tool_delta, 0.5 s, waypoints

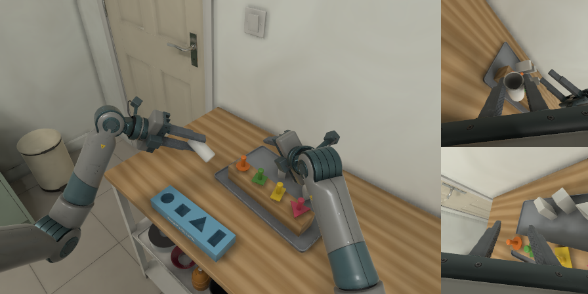R 163 546 628, -17 55 82, 50 76 -41, 60. L -64 548 662, 83 49 26, 53 -84 -11, 38. Camera 719, 1 65 76, 100 -1 0

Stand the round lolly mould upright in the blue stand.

R551583456481506427499 L445463450516492575491
